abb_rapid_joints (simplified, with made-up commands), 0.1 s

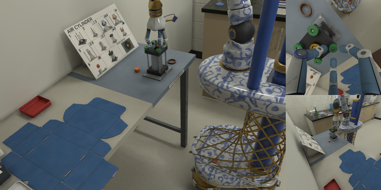R joints 32 18 69 113 -19 62 -62, 398 171 1009, -1 0 -100, -30 95 0, 33, tips 0 -24 146, 21 12 146, -21 12 146. Torso joints 506. Base. Camera -215 1106 1580, 49 -62 -61, -82 -56 -10
MoveAbsJ [32.1,18.4,68.9,112.6,-19.2,62.4,-62.4], v10, fine, tool0;
g_MoveTo 32.7;
Set_thumb [0.0,-24.4,146.5];
Set_index [21.2,12.2,146.1];
Set_middle [-20.8,12.3,146.1];
Set_torso [505.8];
Set_base [0.0,0.0,0.0];

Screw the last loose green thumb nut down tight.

MoveAbsJ [31.3,19.0,68.2,113.1,-20.0,61.6,-61.8], v40, fine, tool0;
g_MoveTo 33.1;
Set_thumb [0.0,-24.7,146.6];
Set_index [21.3,12.3,146.7];
Set_middle [-21.5,12.4,146.4];
Set_base [0.0,-0.2,0.0];
